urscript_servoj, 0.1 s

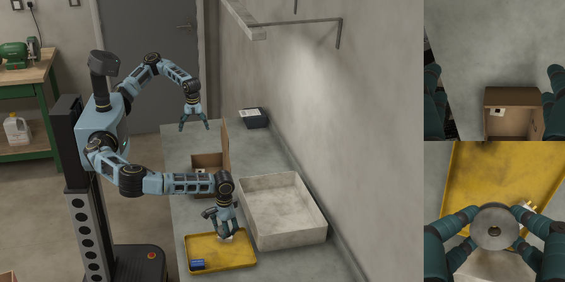R joints 106 57 -114 68 -78 83 67, 544 -435 113, 0 0 -100, -52 85 0, 30, tips 19 -23 130, 19 24 130, -19 23 130, -19 -23 130. L joints 126 60 -118 119 -73 85 59, 412 229 170, 0 0 -100, 100 9 0, 112, tips 19 66 131, 19 -66 131, -19 -66 131, -19 67 131. Torso joints 700. Base. Camera 522 -1576 1222, -1 85 -53, 100 0 -2
servoj([1.8541, 0.9974, -1.9982, 1.1921, -1.3617, 1.4478, 1.1733]) # right
rq_move(187) # right
set_thumb([0.019, -0.023, 0.130]) # right
set_index([0.019, 0.024, 0.130]) # right
set_middle([-0.019, 0.023, 0.130]) # right
set_ring([-0.019, -0.023, 0.130]) # right
servoj([2.1910, 1.0401, -2.0600, 2.0727, -1.2797, 1.4799, 1.0349]) # left
rq_move(0) # left
set_thumb([0.019, 0.066, 0.131]) # left
set_index([0.019, -0.066, 0.131]) # left
set_middle([-0.019, -0.066, 0.131]) # left
set_ring([-0.019, 0.067, 0.131]) # left
set_torso([0.700])
set_base([0.000, 0.000, 0.0000])

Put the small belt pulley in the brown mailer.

servoj([1.9453, 1.0406, -1.9820, 1.4939, -1.3826, 1.4979, 1.6002]) # right
rq_move(223) # right
set_thumb([0.019, -0.011, 0.126]) # right
set_index([0.019, 0.003, 0.122]) # right
set_middle([-0.019, 0.003, 0.123]) # right
set_ring([-0.019, -0.002, 0.122]) # right
servoj([2.1905, 1.0394, -2.0600, 2.0713, -1.2801, 1.4793, 1.0342]) # left
set_ring([-0.019, 0.066, 0.131]) # left
